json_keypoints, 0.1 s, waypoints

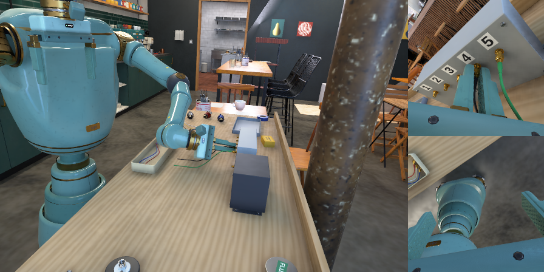R 386 -224 1161, 0 0 -100, 0 -100 0, 110. L 646 158 921, 76 61 -20, 18 -50 -85, 7. Base. Camera 947 -591 1255, -45 82 -35, 87 50 5
{"right": {"points": [385.4, -223.8, 1280.9, 385.7, -158.8, 1160.9, 385.6, -288.8, 1160.9]}, "left": {"points": [553.7, 84.6, 944.7, 647.9, 151.3, 909.0, 643.1, 164.9, 932.4]}, "base": [0.0, 0.0, 0.000]}

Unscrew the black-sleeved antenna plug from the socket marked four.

{"right": {"points": [384.9, -223.6, 1281.6, 384.9, -158.6, 1161.6, 384.8, -288.6, 1161.6]}, "left": {"points": [544.4, 109.5, 963.7, 648.4, 148.8, 916.9, 640.6, 170.9, 924.5]}, "base": [0.0, -0.1, -0.001]}
